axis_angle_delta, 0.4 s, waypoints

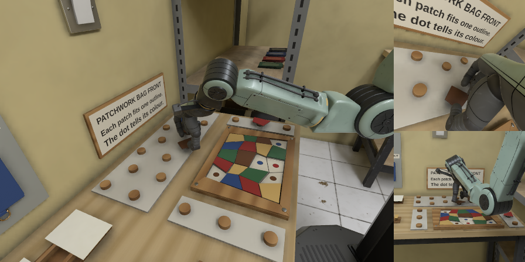R 650 -134 13, 8 2 -100, 45 -89 2, 27, tips 22 24 128, 22 88 130, 8 52 89, -13 48 80. Base. Camera 606 403 384, 2 -85 -53, -100 1 -4

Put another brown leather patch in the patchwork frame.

position: 0.0 0.0 -0.8; rotation: -0.16 -0.85 0.50 0.1; gripper: 2.7; thumb: 0.0 0.0 0.0; index: 0.0 0.0 0.0; middle: 0.1 0.0 0.0; ring: 0.0 0.1 0.0
base: 0.0 0.0 0.1
